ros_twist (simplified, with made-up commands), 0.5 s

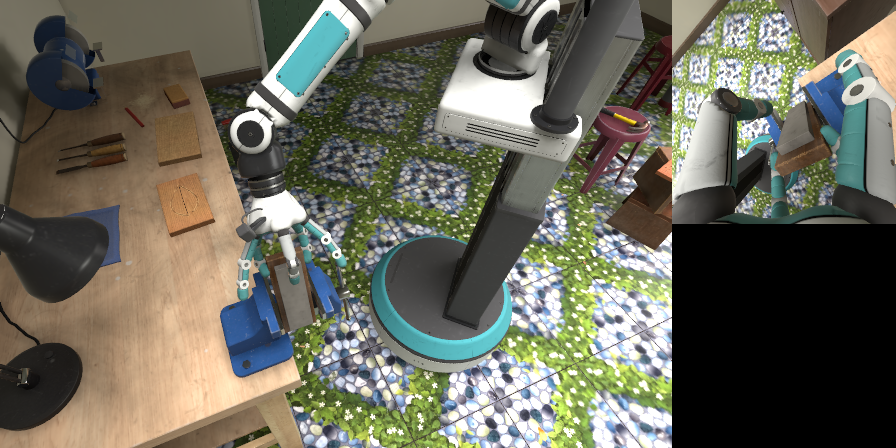R 310 643 1104, -37 39 -84, 60 -60 -54, 79, tips 0 -34 143, 89 -29 145, 40 36 146, -40 36 146, -89 -29 145. Camera 83 958 1699, 25 -58 -77, -92 -39 0

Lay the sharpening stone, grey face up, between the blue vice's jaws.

twist: {linear: {x: 0.120, y: -0.119, z: -0.098}, angular: {x: 0.36, y: 0.37, z: 0.00}}
gripper: {position: 0.064}
thumb: {thumb_x: 0.000, thumb_y: 0.000, thumb_z: 0.000}
index: {index_x: 0.000, index_y: 0.000, index_z: 0.000}
middle: {middle_x: 0.000, middle_y: 0.000, middle_z: 0.000}
ring: {ring_x: 0.000, ring_y: 0.000, ring_z: 0.000}
little: {little_x: 0.000, little_y: 0.000, little_z: 0.000}
